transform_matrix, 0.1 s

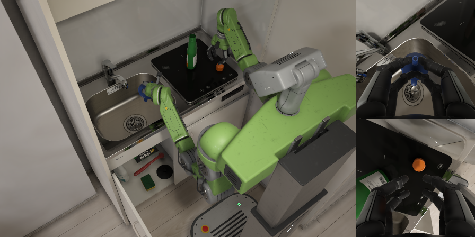R 643 -282 813, 4 6 -100, -92 -38 -6, 29, tips 19 -22 147, 18 23 146, -18 23 146, -18 -22 146. L 705 85 771, 76 -20 -62, -50 -79 -36, 8, tips 19 11 146, 18 -13 146, -18 -7 146, -18 4 146. Camera -276 593 2004, 49 -33 -81, -57 -82 -1
right matrix: 0.384 -0.923 0.042 0.643 -0.922 -0.381 0.064 -0.282 -0.043 -0.063 -0.997 0.813; gripper: 0.029; thumb: 0.019 -0.022 0.147; index: 0.018 0.023 0.146; middle: -0.018 0.023 0.146; ring: -0.018 -0.022 0.146
left matrix: 0.417 -0.497 0.761 0.705 -0.581 -0.790 -0.198 0.085 0.699 -0.360 -0.618 0.771; gripper: 0.008; thumb: 0.019 0.011 0.146; index: 0.018 -0.013 0.146; middle: -0.018 -0.007 0.146; ring: -0.018 0.004 0.146

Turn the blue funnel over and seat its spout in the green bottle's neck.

right matrix: 0.360 -0.932 0.053 0.642 -0.931 -0.355 0.078 -0.277 -0.054 -0.077 -0.996 0.822; gripper: 0.030; index: 0.018 0.023 0.147; ring: -0.018 -0.023 0.146
left matrix: 0.283 -0.535 0.796 0.696 -0.673 -0.702 -0.232 0.084 0.683 -0.471 -0.559 0.793; gripper: 0.000; thumb: 0.019 0.004 0.143; index: 0.018 -0.002 0.141; middle: -0.018 0.005 0.141; ring: -0.018 -0.009 0.140
